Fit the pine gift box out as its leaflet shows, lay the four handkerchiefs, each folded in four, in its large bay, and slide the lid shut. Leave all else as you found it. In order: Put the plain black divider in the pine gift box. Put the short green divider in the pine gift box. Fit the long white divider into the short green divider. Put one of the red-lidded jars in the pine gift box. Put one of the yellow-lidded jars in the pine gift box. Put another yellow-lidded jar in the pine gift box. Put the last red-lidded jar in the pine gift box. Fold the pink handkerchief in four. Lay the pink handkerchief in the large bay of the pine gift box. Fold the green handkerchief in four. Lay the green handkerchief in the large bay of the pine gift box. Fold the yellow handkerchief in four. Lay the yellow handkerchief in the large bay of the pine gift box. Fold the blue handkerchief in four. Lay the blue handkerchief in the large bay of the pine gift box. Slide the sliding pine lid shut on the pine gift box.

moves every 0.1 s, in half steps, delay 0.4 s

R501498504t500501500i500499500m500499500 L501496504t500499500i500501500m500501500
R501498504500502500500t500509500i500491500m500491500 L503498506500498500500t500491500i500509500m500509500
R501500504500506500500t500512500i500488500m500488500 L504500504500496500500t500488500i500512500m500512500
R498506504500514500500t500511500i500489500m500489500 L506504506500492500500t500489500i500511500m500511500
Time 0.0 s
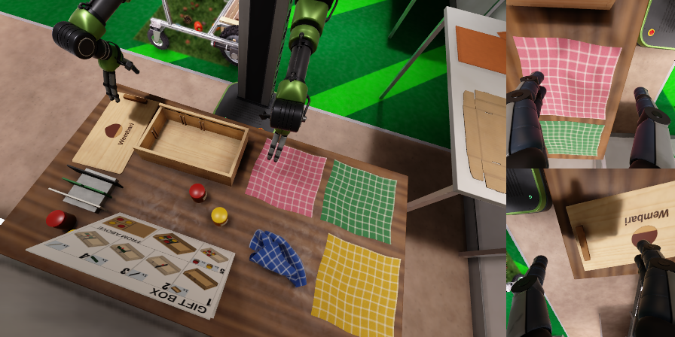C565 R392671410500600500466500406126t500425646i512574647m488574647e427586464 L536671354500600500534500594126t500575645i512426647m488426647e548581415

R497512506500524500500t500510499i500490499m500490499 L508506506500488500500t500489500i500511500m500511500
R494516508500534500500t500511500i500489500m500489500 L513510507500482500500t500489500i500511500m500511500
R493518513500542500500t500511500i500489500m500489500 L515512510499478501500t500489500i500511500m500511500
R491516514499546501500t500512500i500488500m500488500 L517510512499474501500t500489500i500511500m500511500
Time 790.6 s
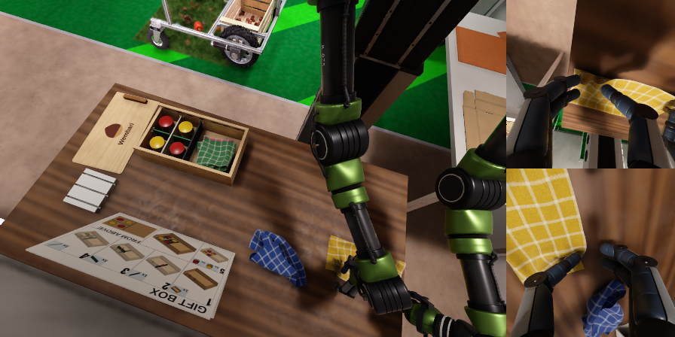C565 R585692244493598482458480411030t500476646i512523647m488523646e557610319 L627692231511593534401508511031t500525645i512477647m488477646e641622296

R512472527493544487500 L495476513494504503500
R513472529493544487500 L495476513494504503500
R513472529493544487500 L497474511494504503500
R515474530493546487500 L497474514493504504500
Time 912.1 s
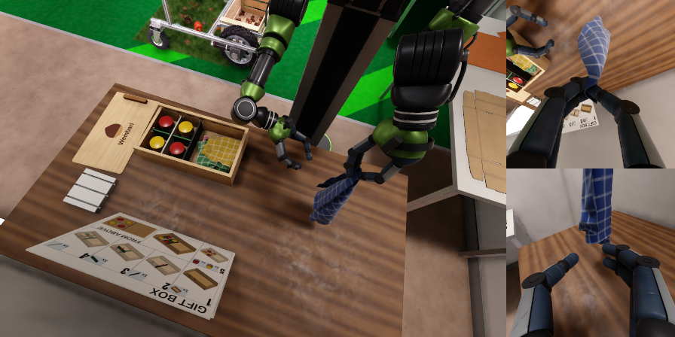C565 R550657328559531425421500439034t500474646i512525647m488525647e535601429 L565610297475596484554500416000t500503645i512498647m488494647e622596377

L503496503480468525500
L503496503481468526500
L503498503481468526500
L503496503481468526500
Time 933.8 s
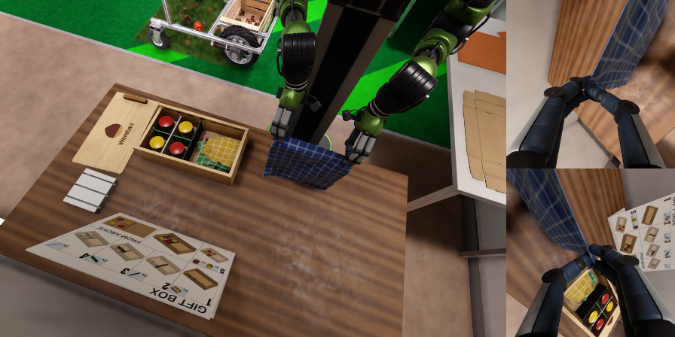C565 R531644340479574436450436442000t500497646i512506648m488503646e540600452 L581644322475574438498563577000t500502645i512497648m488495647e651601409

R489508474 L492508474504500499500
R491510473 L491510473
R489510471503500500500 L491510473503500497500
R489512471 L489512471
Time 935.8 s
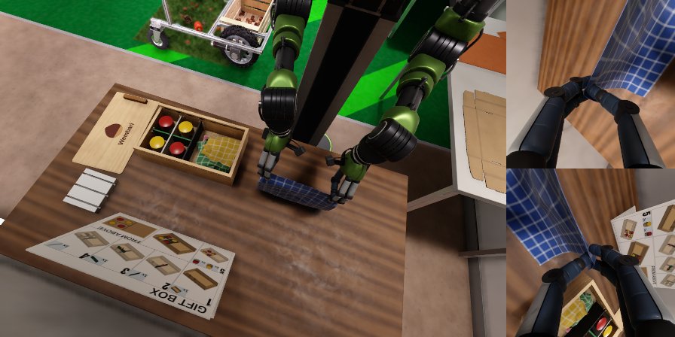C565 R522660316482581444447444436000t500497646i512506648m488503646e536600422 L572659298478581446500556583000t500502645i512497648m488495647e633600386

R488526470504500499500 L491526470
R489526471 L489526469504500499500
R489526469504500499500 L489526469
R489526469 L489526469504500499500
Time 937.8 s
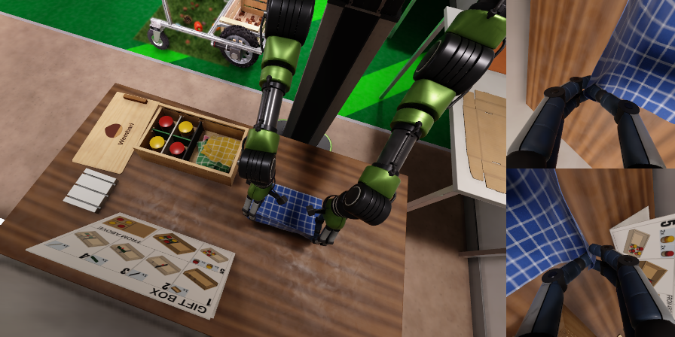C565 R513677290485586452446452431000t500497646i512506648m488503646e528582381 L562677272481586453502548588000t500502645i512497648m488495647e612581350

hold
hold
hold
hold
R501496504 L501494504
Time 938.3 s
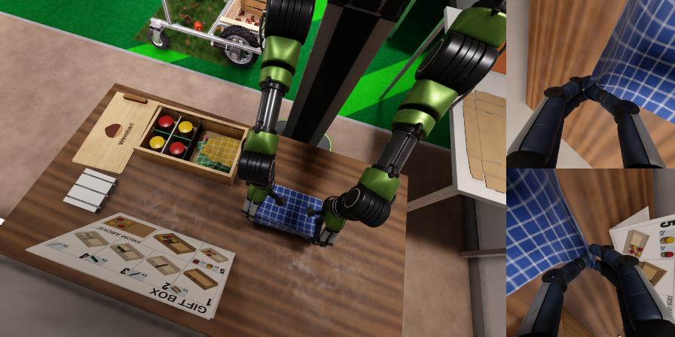C565 R512677289485587452446452431000t500497646i512506648m488503646e527580379 L562677271481587454502547588000t500502645i512497648m488495647e611579347

hold
hold
hold
hold
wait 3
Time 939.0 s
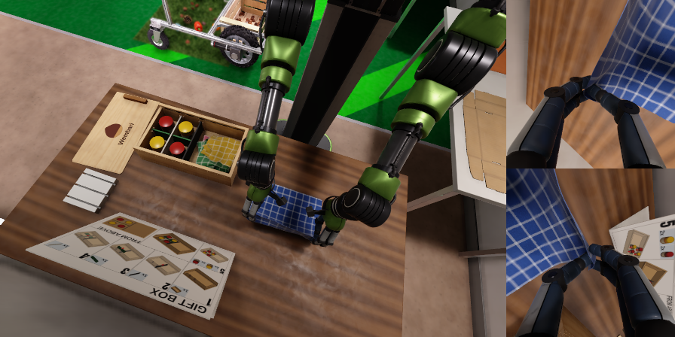C565 R512677289485587452446452431000t500497646i512506648m488503646e527580379 L562676271481587454502547588000t500502645i512497648m488495647e611579348

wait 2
R501496507 L503498506
R501496510501500501500 L505498509
R502496517501498501500 L507498516500502500500
R504496521501496501500 L508498523499504499500
R505498528503496503500 L509498530500506497500
R506496533503494503500 L510498534500506497500
R508498534503494503500 L512498536500506497500
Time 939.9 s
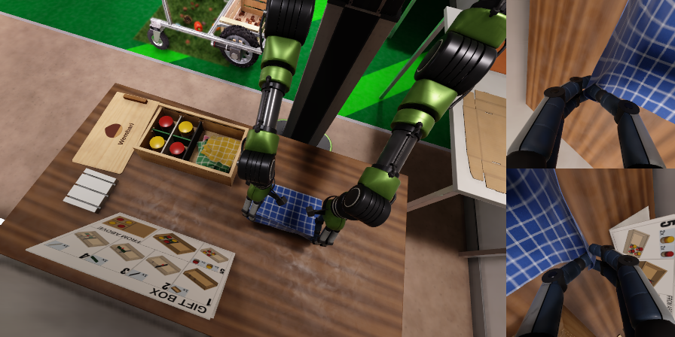C565 R512677290485587453446452431000t500497646i512506648m488503646e527581380 L562677272481587454502547588000t500502645i512497648m488495647e612580348

R508498537503494503500 L512500538499506496500
R508500537 L513504540502504496500
R509504538503496503500 L513506540
R512508538503498500500 L515508539503502497500
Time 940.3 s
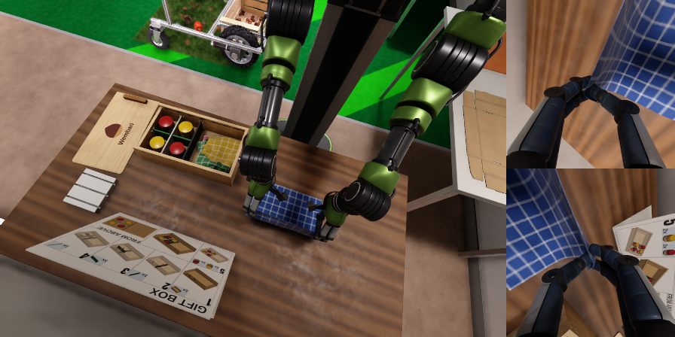C565 R513677293485587453448453429000t500497646i512506648m488503646e528585385 L563677276481587454505547588000t500502645i512497648m488495647e614584353

R513512540 L515512539
R513514540503500500500 L515514539503500497500
R513514540503500500500 L515514539
R513514540503500500500 L515516539503500500500
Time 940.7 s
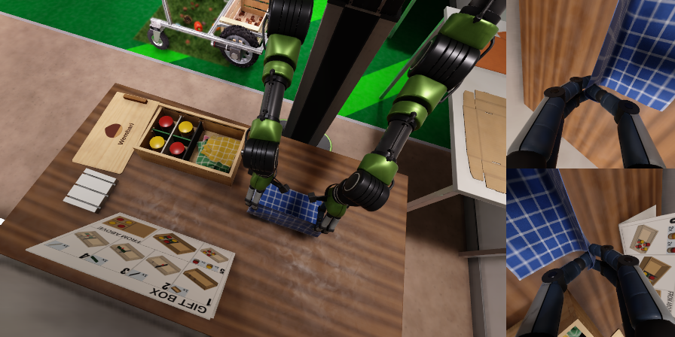C565 R514677299485588454451453427000t500497646i512506648m488503646e530589391 L565677282482587455508547588000t500502645i512497648m488495647e617588360

R512514538503500500500 L515516539503500500500
R510518537504500499500 L515518536504500499500
R509518533 L513518534504500499500
R511520531504500499500 L513520531504500499500
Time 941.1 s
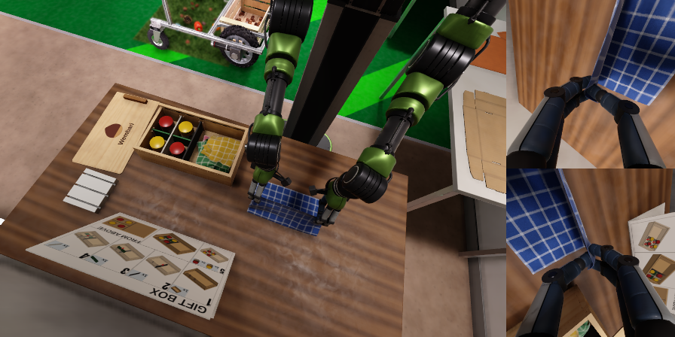C565 R517680305485588456451455426000t500497646i512506648m488503646e531592397 L567680288483588456509546588000t500502645i512497648m488495647e620591365

R509520530504500499500 L512522530504500499500
R511520529504500499500 L511520529504500499500
R509522530504500499500 L511522529504500499500
R509522530504500499500 L512522530506500497500
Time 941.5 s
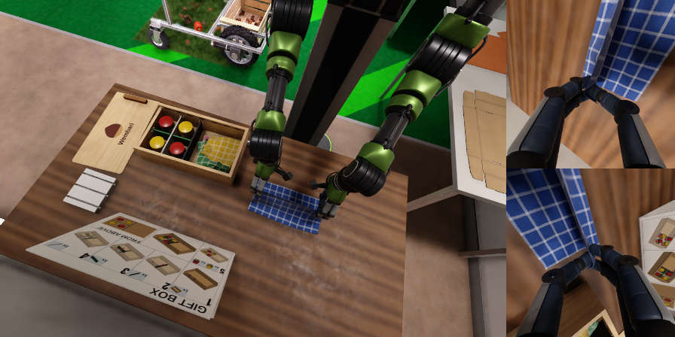C565 R519682311486589457451456425000t500497646i512506648m488503646e532594401 L569682294483589458510544589000t500502645i512497648m488495647e622594369

R509522530504500499500 L511522529
R508520526504500499500 L511520526504500499500
R508518523504500499500 L509518521504500499500
R508516520504500499500 L508516520504500499500
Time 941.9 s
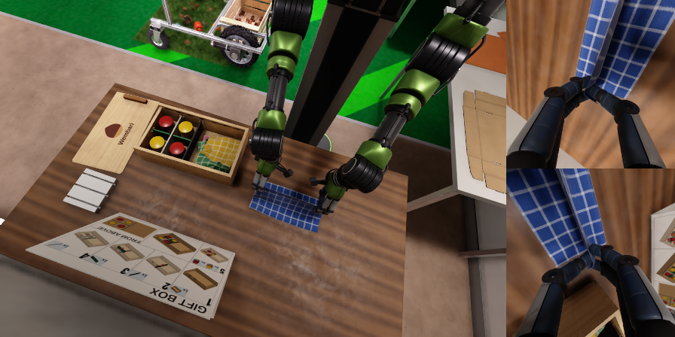C565 R520686316487590460450459424000t500497646i512506648m488503646e533595404 L571686298484590460510542590000t500502645i512497648m488495647e623595371

R508516520504500499500 L509516519504500499500
R505516520504500499500 L509516519504500499500
R505516520504500499500 L509516519506500497500
R507516519504500499500 L507516519
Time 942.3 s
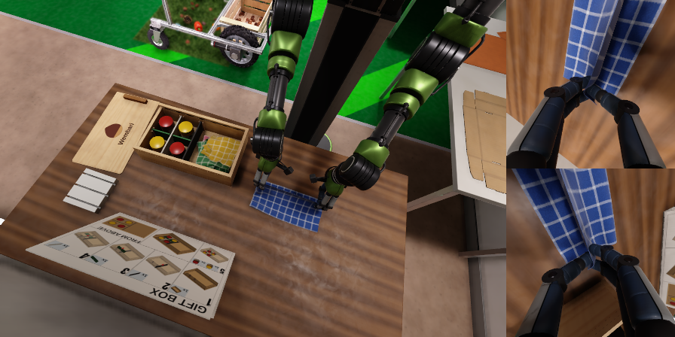C565 R522690320487592462450461423000t500497646i512506649m488503646e533596405 L573690303485591462510539591000t500502645i512497648m488495647e624595372

R507514516 L507514516
R504510513 L505510511501500499500
R503506509501500499500 L505506509
L503502506
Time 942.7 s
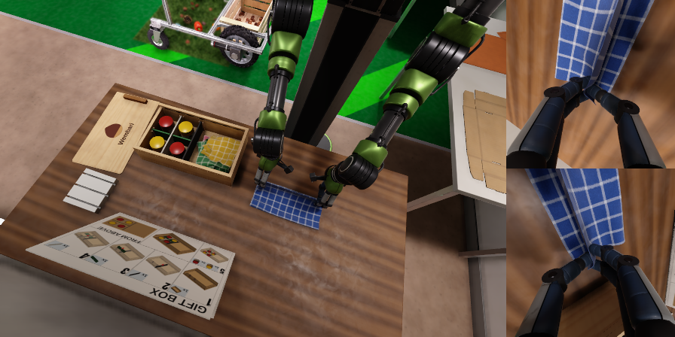C565 R523692323488593464450463422000t500497646i512506649m488503646e534596406 L574693306485592465511537592000t500502645i512497648m488495647e624595373

R500500503
hold
hold
Rt500521487i500480489m500486492 Lt500481488i500518490m500517491
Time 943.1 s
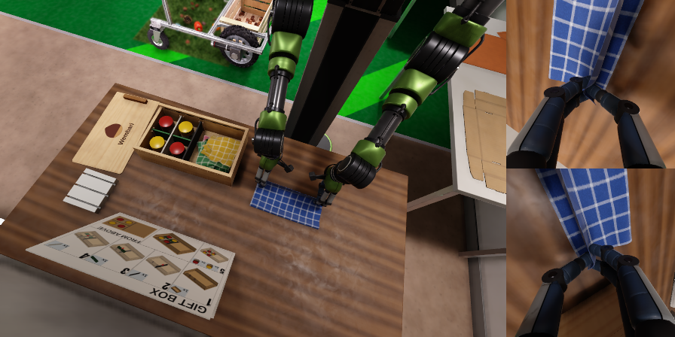C565 R524695325489593465450465421000t500497646i512506649m488503646e534596406 L574695308486593466511536593000t500502645i512497648m488495647e624595373

R500498503t500508494i500491494m500496497 L503500503501500499500t500493495i500506495m500506496
Rt500493499i500504497m500508500 Lt500508500i500493498m500494499
R501500504t500495500i500500498m500503501 L504500504503502500500t500506501i500496499m500498500
R501500504500502500500t500486501i500510499m500513501 L503498506t500515502i500488500m500490501
R503500506t500480501i500518500m500518501 L504498507t500520501i500482500m500483501
R503498509501500499500t500484500i500516500m500516500 L503498509501500499500t500516500i500484500m500485500
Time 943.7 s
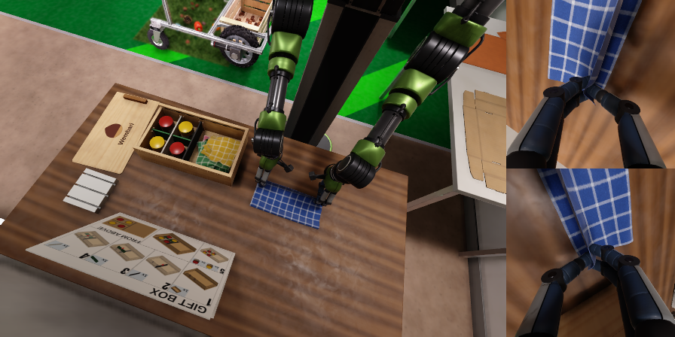C565 R524695325489593466449465421000t500496645i512506648m488504645e534596406 L575695308487593466511535593000t500503644i512496647m488494646e624595373

R504498510t500491500m500510500 L504498510t500509500i500490500
R504498510 L504498510
R503498511503500500500 L505498511501500499500
R503498511 L504498510
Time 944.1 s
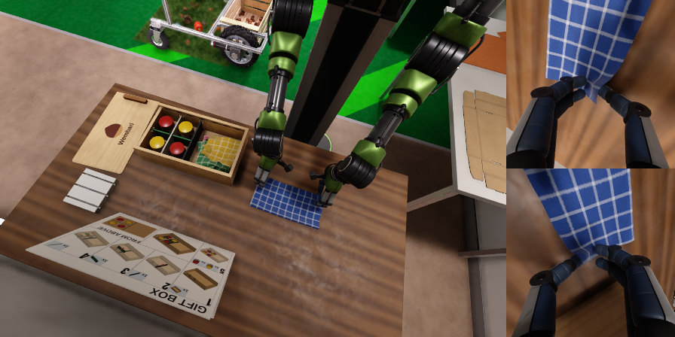C565 R524695326489593466449465421021t500480645i512518646m488518646e534596406 L575695309486594467512534593021t500520646i512482646m488482647e624595373

R503498511 L504498510
hold
hold
hold
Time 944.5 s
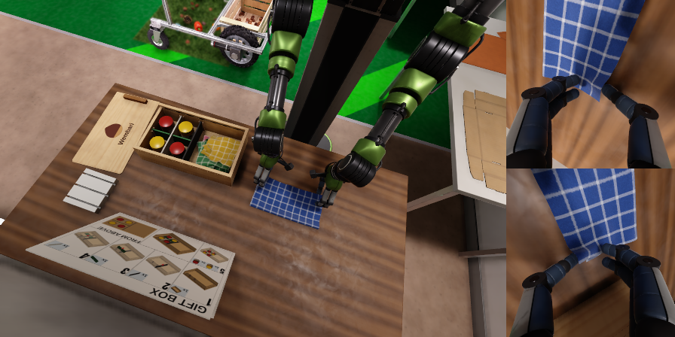C565 R524695327489594467449466421032t500475645i512524646m488524646e534596408 L576695310487594468512533594032t500525646i512476646m488476647e624596374

hold
hold
hold
R501500501 L501500501
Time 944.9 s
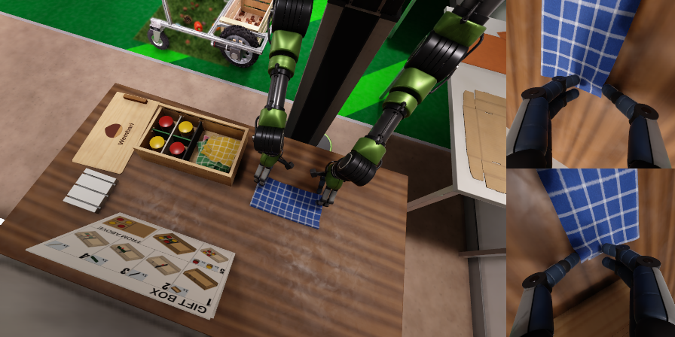C565 R525695328489594468449467421032t500475645i512524646m488524646e534597408 L576695311487594468512533594032t500525646i512476646m488476647e625596375

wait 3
Rt500499500m500501500 Lt500501500i500499500m500499500
R501496504 L501498504
R503494509 L503496509
R505492514t500496500i500504500m500503500 L503492511501500501500t500503500i500497500m500497500
R507488516499502499500 L504486513501496501500i500497500m500497500
R508480517500506497500 L504480513504492502500
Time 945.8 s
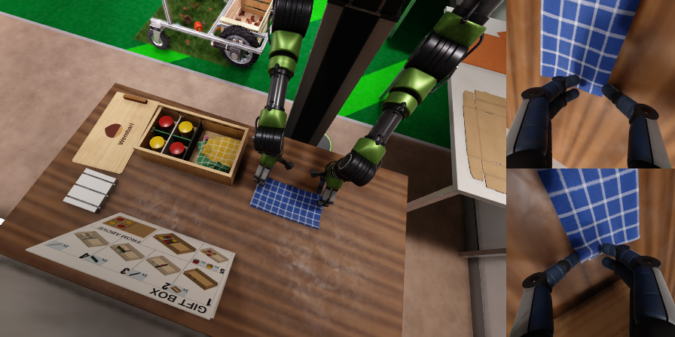C565 R525695328489594468449467421032t500475645i512524646m488524646e534597408 L576695311488594468512533594032t500525646i512476646m488476647e625596375

R507470516499514496500t500499500 L503470509506484503500
R505460511499520493500 L501462504510478504500
R505452509497524491500 L499458501511472506500
R507450507496524490500t500496500i500504500m500504500 L499458499511470506500
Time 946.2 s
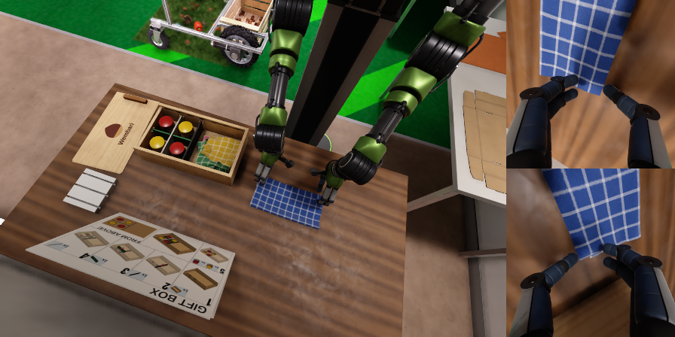C565 R525694330489594467449467421038t500472645i512527646m488527646e535597411 L576694312487594469511533594037t500528646i512474647m488473647e626597376

R515458510496528490500 L494466497511466506500
R525468512495534489500m500504500 L490474496513462505500
R538478514496538487500 L487484495513458505500
R545486512495540486500 L487492495513456502500
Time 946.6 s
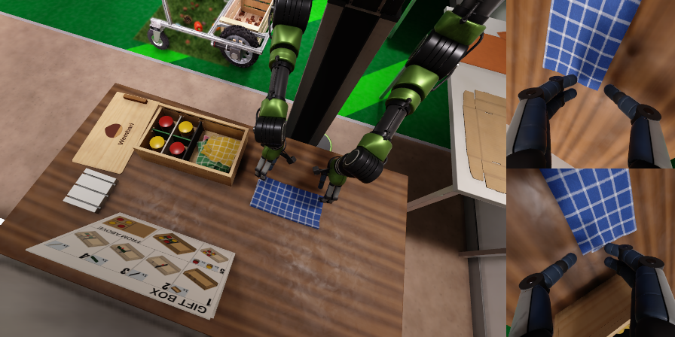C565 R526688332489594468440468426040t500471645i512528646m488528646e535599416 L577689313489595472500528596039t500529646i512472647m488472647e628598378

R549490514495540486500 L487496495513456502500
R551492515495540486500 L486498494511456503500
R549492517495540486500 L486498494511456503500
R551492515495540486500 L486500494511456503500
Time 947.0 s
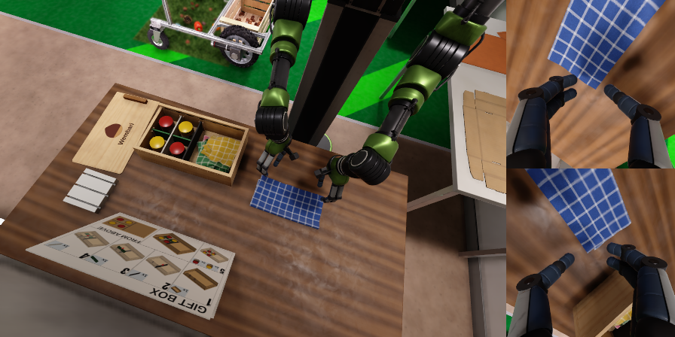C565 R530682333489594468426471439047t500467645i512532646m488532647e536600423 L575684312491597476479522595039t500529646i512472647m488472647e628597377

R551492515495540486500 L486498494511456503500
R551492515495540486500 L486498494511456503500
R551492515495540486500 L486498494510456502500
R551492515495540486500 L486498494510456502500
